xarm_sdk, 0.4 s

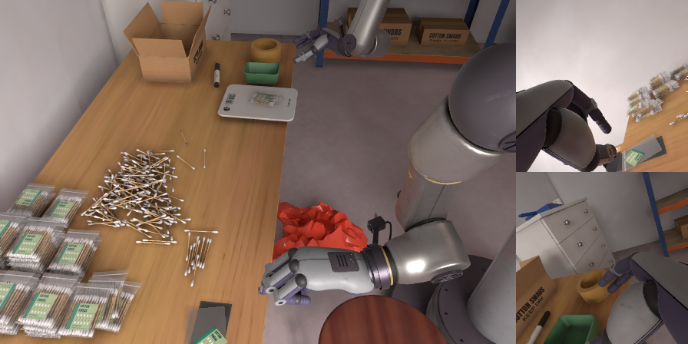R 552 -610 106, 87 -6 -48, -6 -100 1, 89, tips 16 -1 137, 27 104 138, 6 104 138, -11 30 88. L 597 233 113, 63 12 -76, -75 -14 -64, 0, tips 17 -35 137, 24 -67 138, 5 -37 99, -11 -31 88. Camera 593 578 695, 6 -73 -68, -100 -6 -1
right.set_servo_cartesian([552.2, -609.6, 105.9, 178.4, -61.0, -1.9])
right.set_gripper_position(714)
right.move_thumb(16.4, -1.3, 137.1)
right.move_index(27.3, 103.7, 138.3)
right.move_middle(5.5, 104.1, 138.2)
right.move_ring(-10.8, 30.2, 88.4)
left.set_servo_cartesian([596.6, 232.7, 113.4, -139.9, 0.1, -79.2])
left.set_gripper_position(3)
left.move_thumb(16.9, -35.1, 137.3)
left.move_index(23.9, -67.2, 137.6)
left.move_middle(5.5, -36.8, 98.6)
left.move_ring(-10.9, -31.0, 87.8)

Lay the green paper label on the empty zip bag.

right.set_gripper_position(716)
right.move_thumb(16.3, -1.2, 137.2)
right.move_index(27.1, 103.6, 138.3)
right.move_middle(5.5, 104.3, 138.2)
right.move_ring(-10.9, 30.3, 88.1)
left.set_servo_cartesian([578.1, 229.4, 135.0, -139.9, 0.0, -79.2])
left.set_gripper_position(2)
left.move_thumb(16.8, -35.4, 137.2)
left.move_index(23.8, -67.6, 137.4)
left.move_middle(5.5, -36.8, 98.7)
left.move_ring(-10.8, -30.9, 87.7)
